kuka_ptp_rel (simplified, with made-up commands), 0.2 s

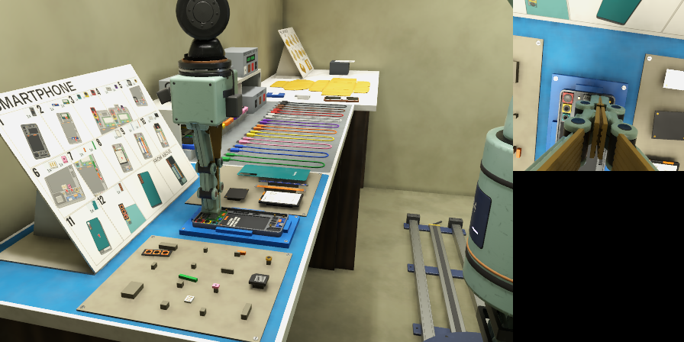R joints -23 39 117 0 25 23, 656 264 838, 0 0 -100, 1 -100 0, 0. Torso joints 78. Camera 363 976 1181, 26 -90 -35, -96 -27 -1

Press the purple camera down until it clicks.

PTP_REL {A1 -0.56, A2 -1.36, A3 0.39, A4 -0.16, A5 0.83, A6 -1.03}
